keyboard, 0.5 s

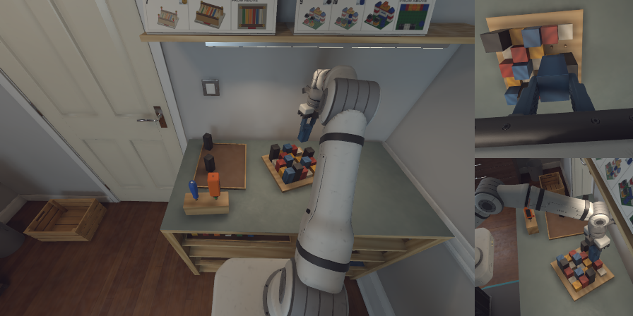R 326 514 692, 0 100 0, 94 0 33, 36. Base. Camera 755, 0 72 69, 100 0 0

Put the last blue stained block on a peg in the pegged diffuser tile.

> d23 f22 w7 x8
